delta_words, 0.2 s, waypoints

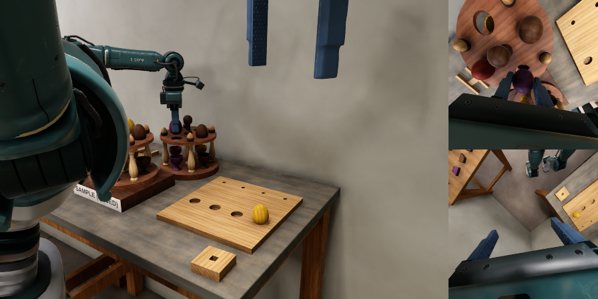R 66 37 390, 0 100 0, -44 0 90, 110. L -162 321 1157, -1 100 0, 10 0 -99, 41. Base. Camera 492, 0 33 94, 100 1 0

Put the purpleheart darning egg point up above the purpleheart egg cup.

R right 0 L right 1 down 3 tipaway 0 close 8 B500500500
